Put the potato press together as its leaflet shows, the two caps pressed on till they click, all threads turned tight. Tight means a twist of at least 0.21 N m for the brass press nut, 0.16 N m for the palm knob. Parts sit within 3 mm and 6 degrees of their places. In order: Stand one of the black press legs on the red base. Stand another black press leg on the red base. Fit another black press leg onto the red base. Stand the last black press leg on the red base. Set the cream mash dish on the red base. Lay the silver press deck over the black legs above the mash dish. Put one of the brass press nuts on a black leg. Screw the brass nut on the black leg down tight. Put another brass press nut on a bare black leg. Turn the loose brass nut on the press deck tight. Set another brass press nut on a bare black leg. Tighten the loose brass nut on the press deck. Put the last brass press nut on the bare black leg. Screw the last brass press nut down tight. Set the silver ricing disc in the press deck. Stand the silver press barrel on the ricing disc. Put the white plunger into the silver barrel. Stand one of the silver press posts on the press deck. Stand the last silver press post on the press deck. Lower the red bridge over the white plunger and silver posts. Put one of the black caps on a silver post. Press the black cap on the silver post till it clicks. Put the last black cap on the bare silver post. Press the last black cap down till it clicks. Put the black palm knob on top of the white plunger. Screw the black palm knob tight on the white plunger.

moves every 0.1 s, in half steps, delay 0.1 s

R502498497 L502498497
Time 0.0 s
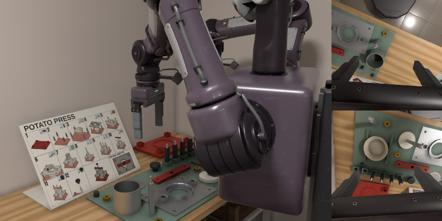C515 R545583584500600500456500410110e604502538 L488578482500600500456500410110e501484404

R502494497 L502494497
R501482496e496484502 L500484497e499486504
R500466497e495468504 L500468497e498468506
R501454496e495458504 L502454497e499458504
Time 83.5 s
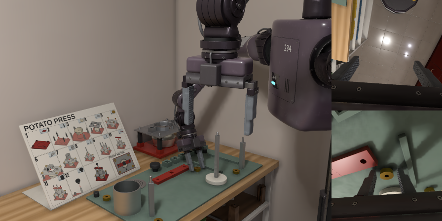C515 R531650576522591464586499551042e567532610 L524551406500600500584500445110e589478369

R501498498500500500460
hold
R501498498500500500464
hold
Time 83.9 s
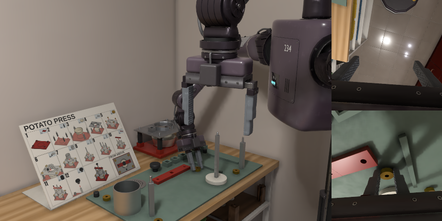C515 R531650576522591464586499551025e567532610 L523551406500600500584500445110e589478369

hold
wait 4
R503484500
R501470498500502500500
R497456500503510500500
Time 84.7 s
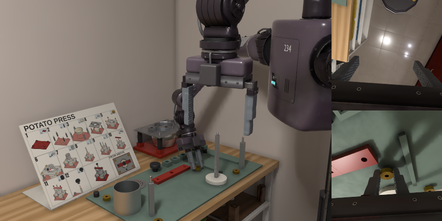C515 R531647576522591464587499550025e569531611 L523551406500600500584500445110e589478369

R490446503507518500500
R476436510512532501500
R459432515513544499500
R443436521514552498500
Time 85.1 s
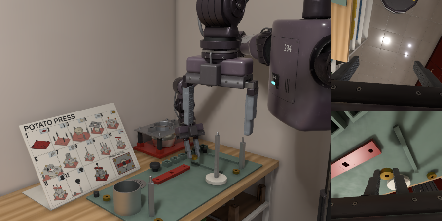C515 R525634578513593467596497529025e577528613 L524551406500600500584500445110e589478369

R430442526516554499500
R421450534514556501500
R417456539510558503500
R418464545509558504500
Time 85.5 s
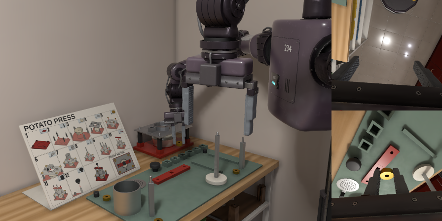C515 R506622587499597474598496480025e576527612 L523551406500600500584500445110e589478369

R419472550508558506500
R422478557505558506500
R426484565504558508500
R433490572503558507500
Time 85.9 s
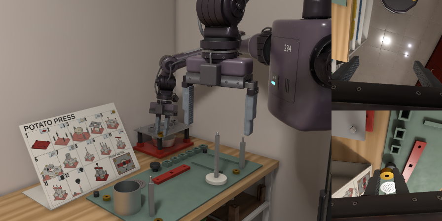C515 R490619599486597481583501444025e571527611 L523551406500600500584500445110e589478369

R438492579501558508500
R447494583500558510500
R454496588496558512500e484498495
R460496589495558514500e485498494
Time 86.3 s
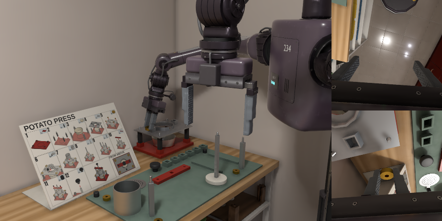C515 R478618617473596488551504414025e567527610 L523551406500600500584500445110e589478369

R464494590493556513500
R473496584493550513500
R479496574493544513500
R486496557495534511500
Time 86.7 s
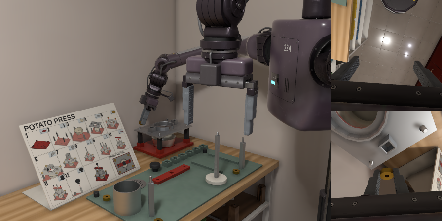C515 R471618636461592496514502401025e563529609 L523551406500600500584500445110e589478369

R492496539494522508500
R497494518496512505500
R500496503
hold
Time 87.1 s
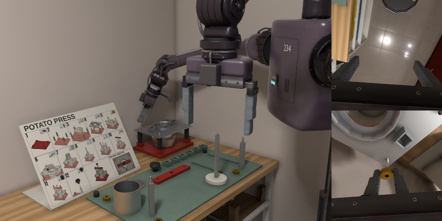C515 R469618641457590498503499400025e562529609 L523551406500600500584500445110e589478369

hold
hold
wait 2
R505496496
hold
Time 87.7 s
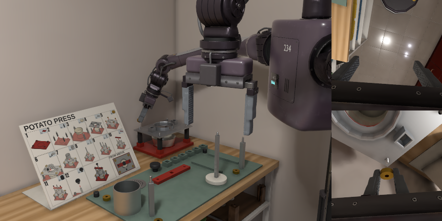C515 R469618641458591498503499400025e563529609 L523551406500600500584500445110e589478369

hold
hold
R501500498
R501504498
R502508497
